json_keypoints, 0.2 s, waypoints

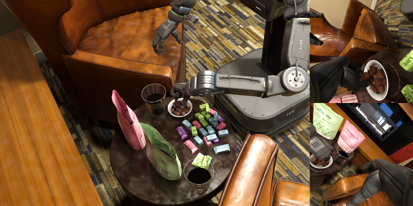R 522 16 780, 0 0 -100, 100 0 0, 81, tips 13 -10 103, 18 89 104, 3 90 105, -11 90 102, -24 88 86. L 589 172 641, 50 -3 -87, 5 100 0, 7, tips 13 -25 105, 13 -52 105, 6 -37 56, -9 -35 50, -18 -34 46. Camera 948 986 1702, -20 -62 -76, -87 46 -15
{"right": {"points": [522.4, 15.9, 899.8, 471.9, 15.8, 779.8, 572.5, 15.7, 779.7], "thumb": [12.5, -10.3, 103.3], "index": [17.8, 89.0, 104.3], "middle": [3.3, 89.6, 105.3], "ring": [-10.6, 89.9, 102.2], "little": [-23.7, 87.8, 85.8]}, "left": {"points": [529.3, 175.6, 745.3, 589.4, 185.5, 641.0, 588.0, 158.9, 641.1], "thumb": [12.9, -25.4, 104.6], "index": [12.8, -51.9, 105.4], "middle": [5.7, -37.3, 56.0], "ring": [-8.6, -34.7, 50.1], "little": [-18.3, -33.8, 45.6]}}

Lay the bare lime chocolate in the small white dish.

{"right": {"points": [522.2, 15.9, 899.8, 471.9, 15.8, 779.8, 572.5, 15.8, 779.8]}, "left": {"points": [527.8, 175.5, 730.8, 588.8, 182.4, 627.2, 587.8, 162.4, 627.2], "thumb": [13.9, -36.4, 101.6], "index": [14.8, -40.9, 102.4], "middle": [5.6, -37.3, 54.4], "ring": [-8.6, -35.5, 48.4], "little": [-17.2, -34.5, 43.9]}}
